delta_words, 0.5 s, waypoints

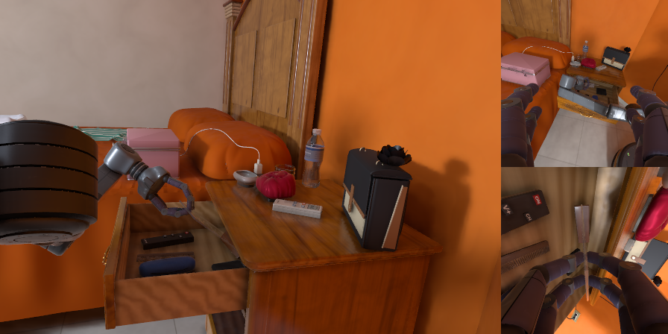R -171 405 986, 83 54 -15, 56 -78 27, 0, tips 22 -7 175, 22 10 175, -22 13 172, -22 -6 174. L -634 50 795, 83 38 41, 49 -12 -87, 151, tips 22 88 176, 22 -88 176, -22 -88 176, -22 88 176. Camera 552, 2 25 97, 100 -7 0

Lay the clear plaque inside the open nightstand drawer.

R right 4 down 42 away 1 tipaway 6 cw 7 tipleft 11t500521489i500466480m500478489r500521490 L right 0
